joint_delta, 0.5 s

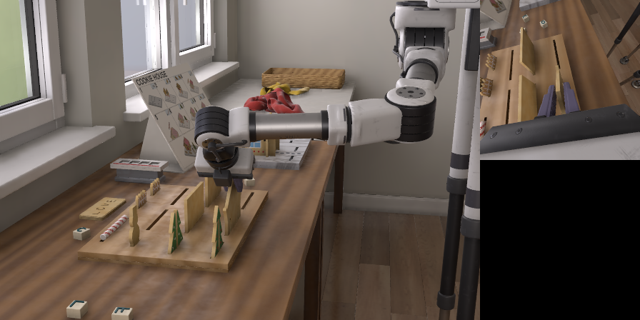R joints -90 76 89 80 60 95 97, 625 285 105, 0 -71 -71, -100 -1 1, 16. Torso joints 651. Base. Camera 327 1552 511, 21 -94 -26, -98 -22 0

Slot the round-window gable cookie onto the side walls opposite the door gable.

R500502498501498502498492 B500500500
